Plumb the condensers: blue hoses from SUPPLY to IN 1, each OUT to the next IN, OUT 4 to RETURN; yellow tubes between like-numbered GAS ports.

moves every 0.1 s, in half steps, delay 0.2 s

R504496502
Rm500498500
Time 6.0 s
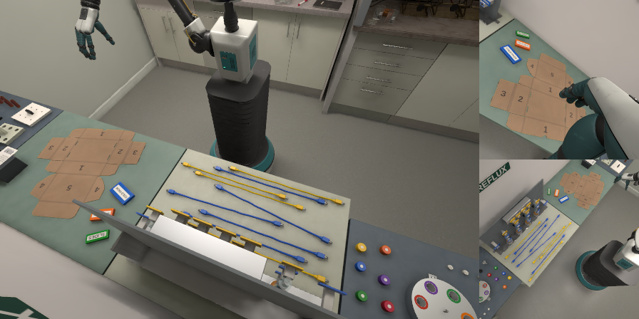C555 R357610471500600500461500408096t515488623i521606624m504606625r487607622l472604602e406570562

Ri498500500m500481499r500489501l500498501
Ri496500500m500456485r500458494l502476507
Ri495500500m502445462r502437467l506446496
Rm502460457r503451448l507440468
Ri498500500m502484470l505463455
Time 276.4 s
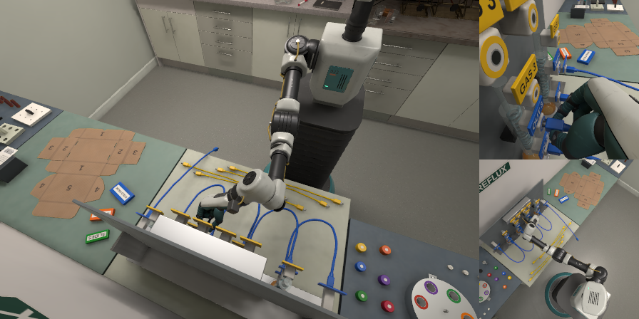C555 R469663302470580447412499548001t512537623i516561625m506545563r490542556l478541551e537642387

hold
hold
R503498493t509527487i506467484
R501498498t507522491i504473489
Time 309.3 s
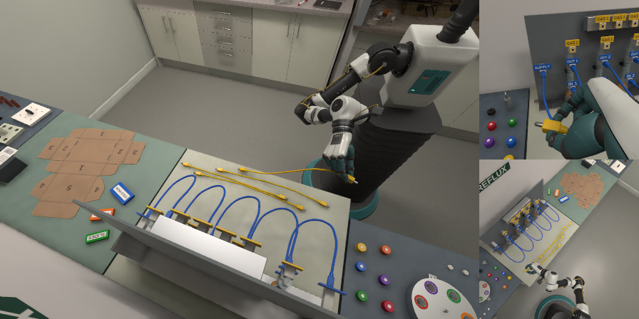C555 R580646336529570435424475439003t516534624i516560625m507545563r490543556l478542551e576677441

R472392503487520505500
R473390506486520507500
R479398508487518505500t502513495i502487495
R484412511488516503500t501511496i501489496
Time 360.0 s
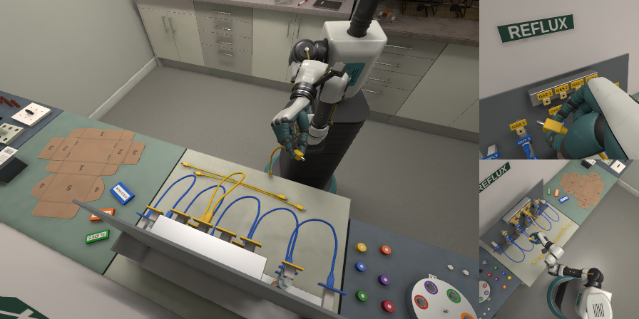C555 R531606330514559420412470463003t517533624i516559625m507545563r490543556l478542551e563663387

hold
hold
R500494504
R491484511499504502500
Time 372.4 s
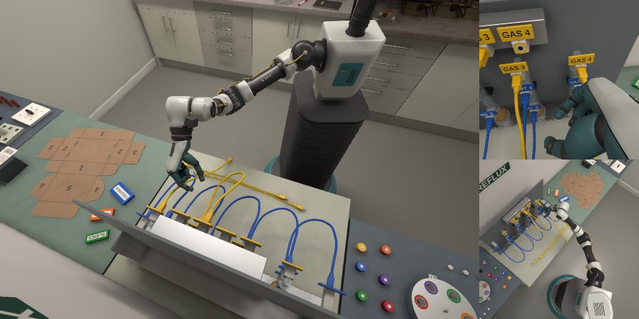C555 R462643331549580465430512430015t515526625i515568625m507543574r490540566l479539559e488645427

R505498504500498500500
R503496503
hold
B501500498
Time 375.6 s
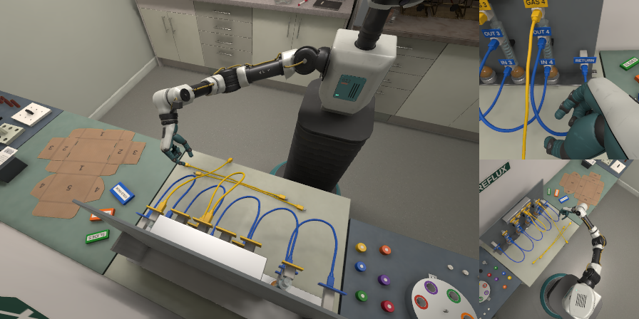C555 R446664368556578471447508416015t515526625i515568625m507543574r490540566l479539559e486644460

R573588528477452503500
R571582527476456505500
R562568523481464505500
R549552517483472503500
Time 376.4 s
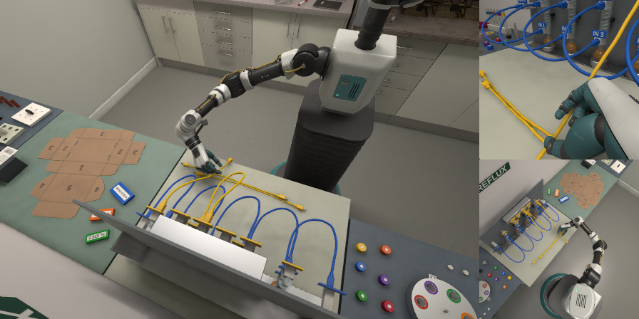C555 R472697378565575487503480402015t515526625i515568625m507543574r490540566l479539559e491655466

R502496501
hold
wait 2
R522492505502492505500
R545488511503482508500
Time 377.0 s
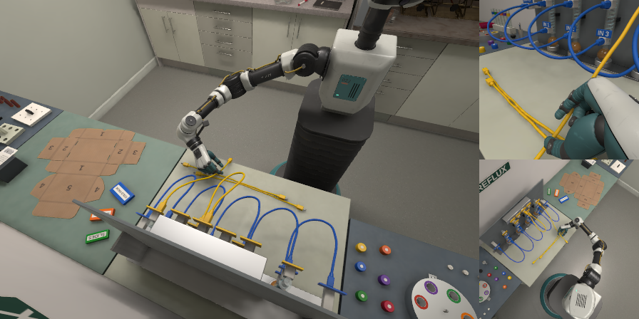C555 R473698378565575487505479402015t515526625i515568625m507543574r490540566l479539559e491656466

R573484517505472513500
R596482520508464517500
R614482524511460520500
R622486525510458522500
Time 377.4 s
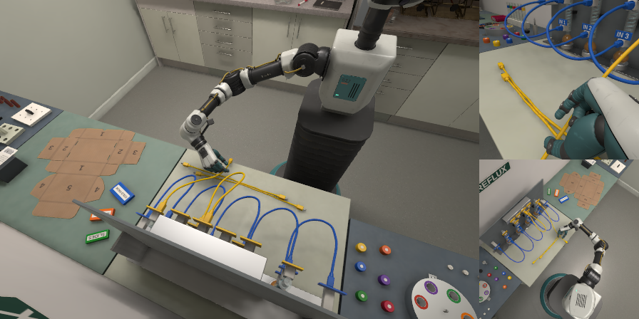C555 R481697380562579496518482403015t515526625i515568625m507543574r490540566l479539559e491653469

R612488523506464520500
R590488520504472515500
R562490514504482511500
R534494506501490507500
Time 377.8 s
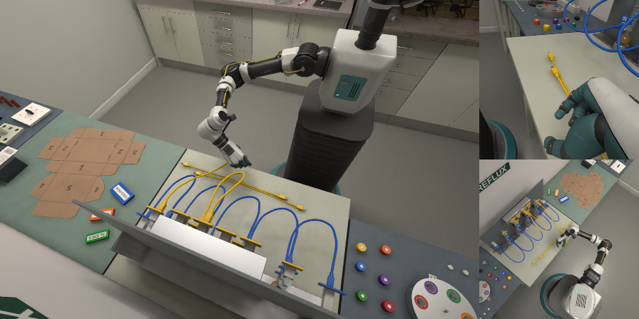C555 R505694386547587518546493412015t515526625i515568625m507543574r490540566l479539559e490647474

R514496502
R506498501
hold
hold
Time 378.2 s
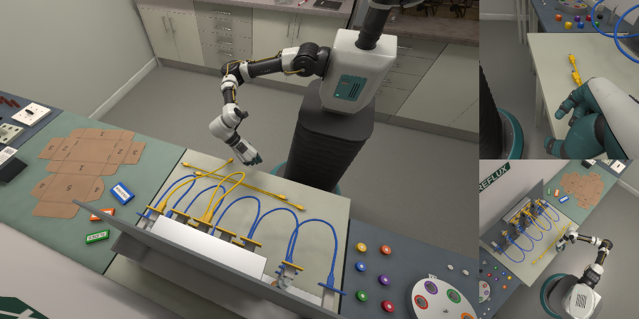C555 R513694388539589523555497416015t515526625i515568625m507543574r490540566l479539559e490646475

hold
hold
R501498498
hold
R501498498
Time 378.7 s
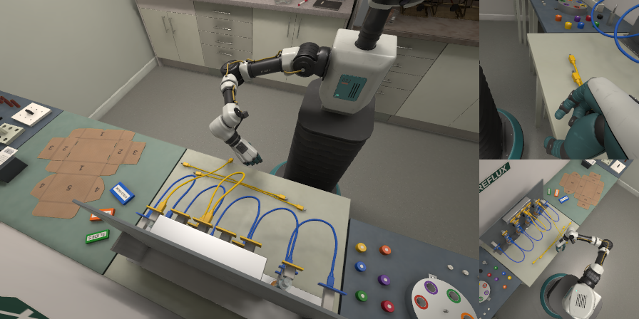C555 R513694389540589523555497416015t515526625i515568625m507543574r490540566l479539559e490646475

R501498498
hold
R503498499
B500499501
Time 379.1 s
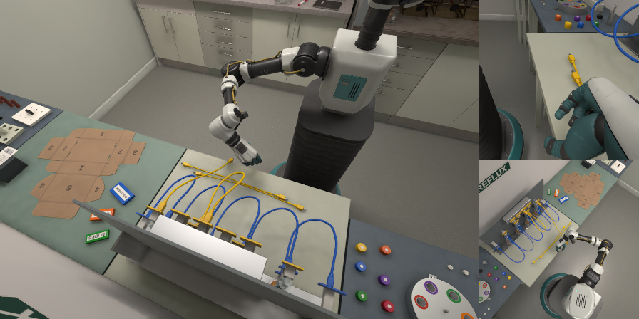C555 R513694388540589523555497416015t515526625i515568625m507543574r490540566l479539559e490647475

B498496504
B496491508
B495486513
B493482517
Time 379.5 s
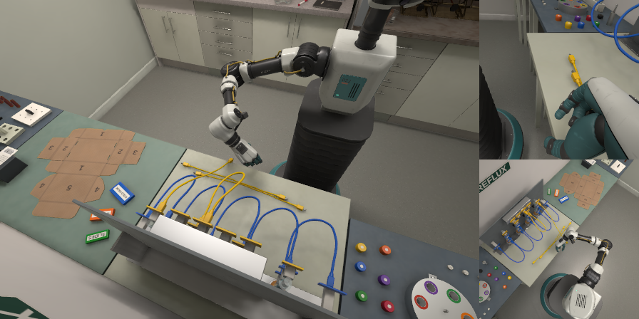C555 R513694388539589523555497417015t515526625i515568625m507543574r490540566l479539559e489648475

B491477521
B490473524
B489470528
B488467531
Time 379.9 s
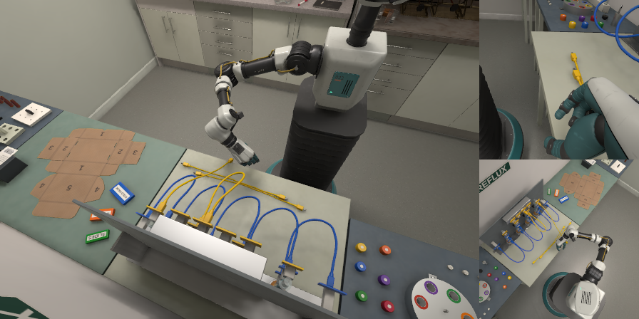C555 R509694389538589525560497420015t515526625i515568625m507543574r490540566l479539559e482647474

B487464534
B486462535
B486459537
B485457539
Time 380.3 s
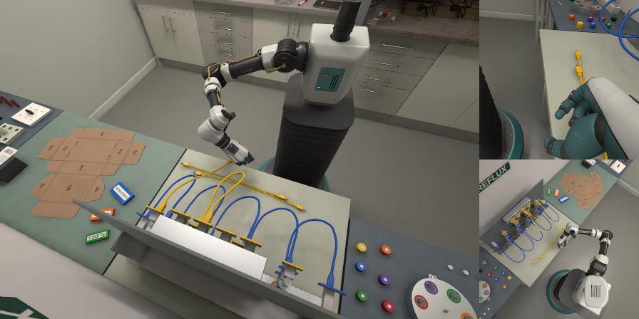C555 R502694390536589529567497426015t515526625i515568625m507543574r490540566l479539559e468647473

B485458539
B485458539
B485458539
B485458539
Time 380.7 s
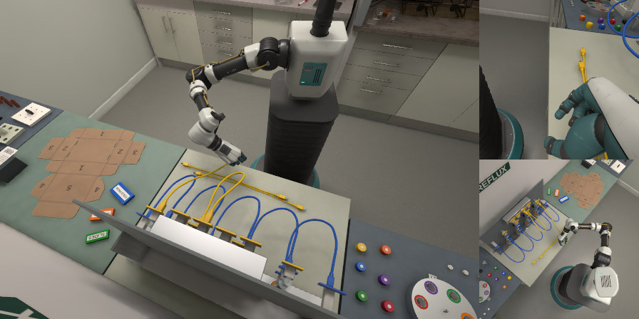C555 R494694391532589533575497434015t515526625i515568625m507543574r490540566l479539559e451647469

B485459538
B486462535
B487464533
B488466531
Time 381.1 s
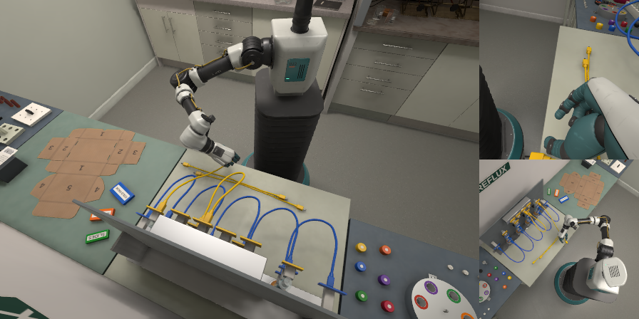C555 R485694391528589536582497443015t515526625i515568625m507543574r490540566l479539559e434648463

B490470528
B490473525
B491477521
B493482517
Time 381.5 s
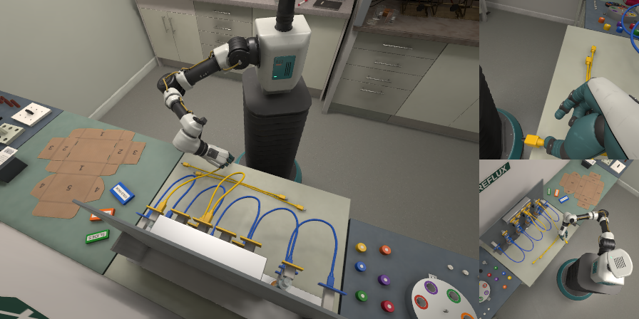C555 R479694389525589539587497451015t515526625i515568625m507543574r490540566l479539559e421648456

B495487513
B497491508
B498496504
hold
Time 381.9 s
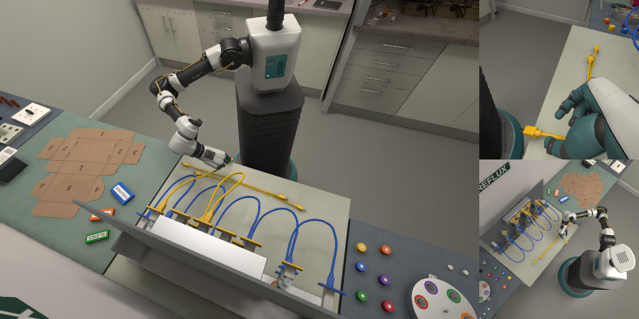C555 R476694389523589540589497455015t515526625i515568625m507543574r490540566l479539559e414648452

hold
hold
hold
R499502506501498503500
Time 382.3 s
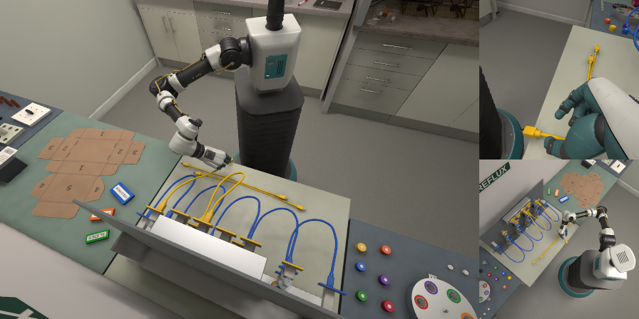C555 R476694389523589540589497455015t515526625i515568625m507543574r490540566l479539559e413648452

R501504513501496503500
R505506513501494503500
R511506509501496503500
R511504505501498503500
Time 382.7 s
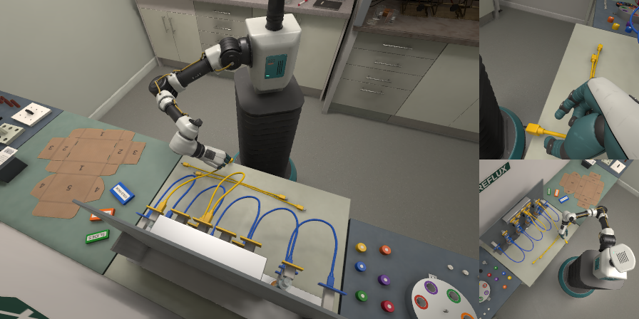C555 R476695390521589541590499457015t515526625i515568625m507543574r490540566l479539559e412647452

hold
hold
hold
R513494499491496500500
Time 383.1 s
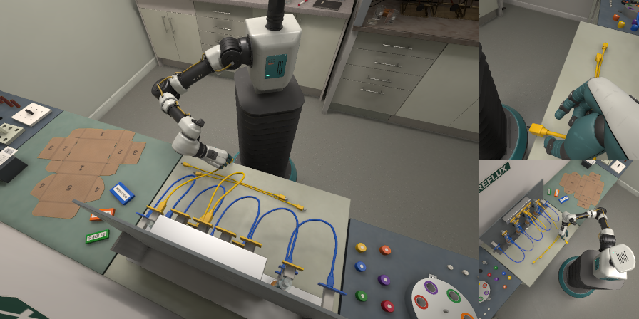C555 R477696391519589542591500459015t515526625i515568625m507543574r490540566l479539559e414651452

R522492499484492502500
R525492498482492501500
R519494497485494500500
R512498499491496500500
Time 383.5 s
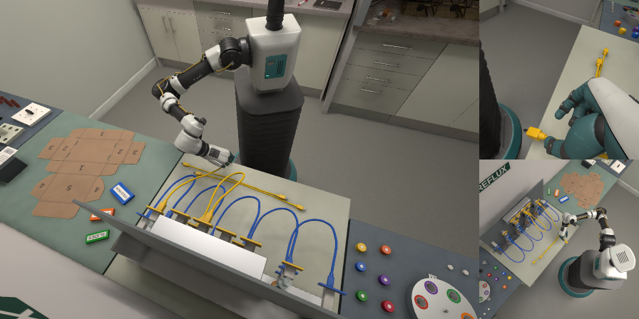C555 R479695391517592536592498462015t515526625i515568625m507543574r490540566l479539559e414651452

R504498500
hold
hold
R502498501 B500501499
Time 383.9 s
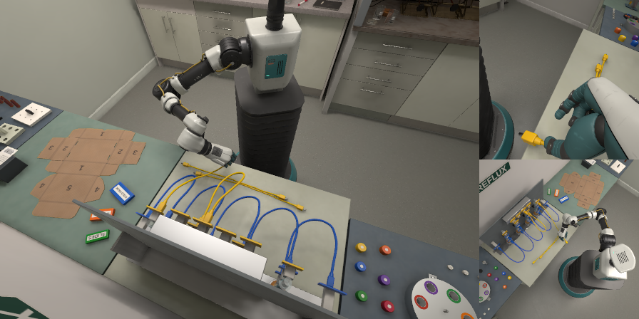C555 R481695390516594531593496464015t515526625i515568625m507543574r490540566l479539559e414652453

B502504489
B506510471
B509516455
B511519447
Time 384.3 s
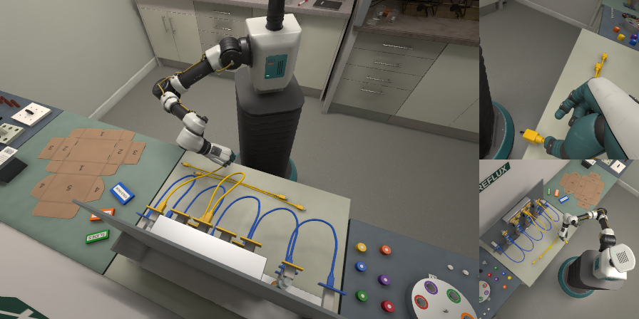C555 R480695391517594530592496462015t515526625i515568625m507543574r490540566l479539559e415652454

B510517451
B508513463
B504506482
hold
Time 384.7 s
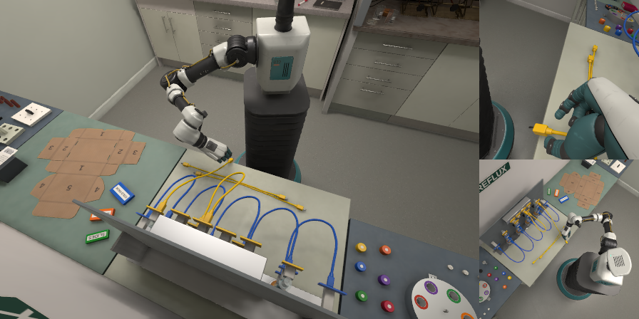C555 R477695396521594528586496449015t515526625i515568625m507543574r490540566l479539559e420652467

hold
hold
hold
hold
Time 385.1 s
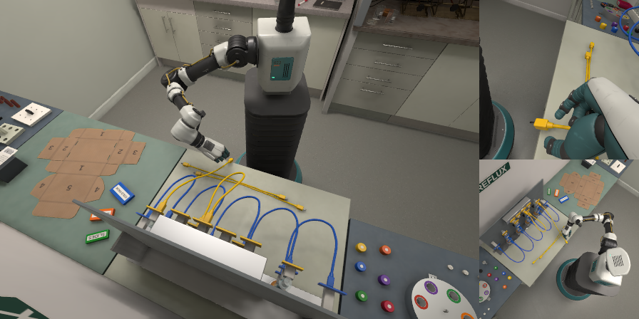C555 R474696396522594527585496448015t515526625i515568625m507543574r490540566l479539559e421651470

hold
hold
hold
R508498497495498502500
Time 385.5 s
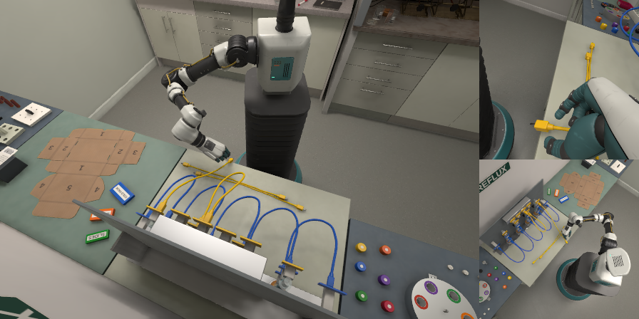C555 R475695396521594527585496448015t515526625i515568625m507543574r490540566l479539559e421652470

R516496494489494504500
R516496494488494503500
R511496496490496502500
hold
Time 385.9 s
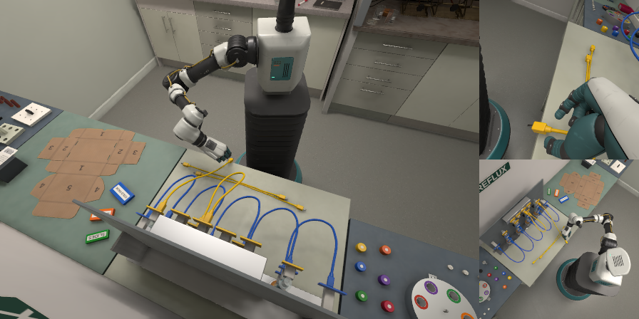C555 R477695395519595523587495450015t515526625i515568625m507543574r490540566l479539559e422654470

hold
hold
R513512506
R523528512498498499500
R526540516
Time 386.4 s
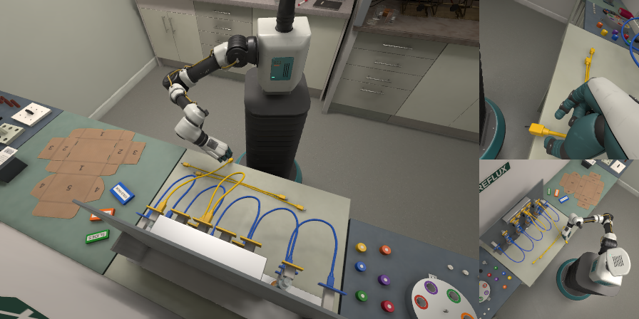C555 R477695395519596520587494451015t515526625i515568625m507543574r490540566l479539559e422654470

R521544516
R514540508
R505530498
R500518491
